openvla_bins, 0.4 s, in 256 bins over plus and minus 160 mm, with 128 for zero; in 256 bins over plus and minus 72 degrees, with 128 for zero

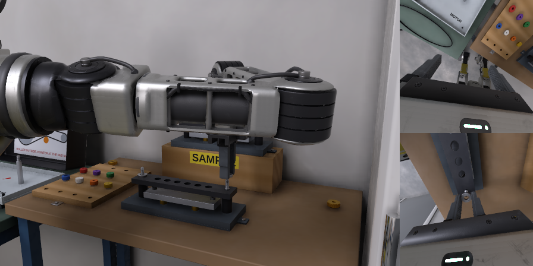R 61 84 801, 0 98 21, 42 -19 89, 23. L -519 -83 890, 0 98 21, 100 1 -9, 110. Base. Camera 347, 0 -98 -21

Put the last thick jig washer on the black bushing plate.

128 132 129 128 128 128 1 128 128 128 128 128 128 255 128 128 128
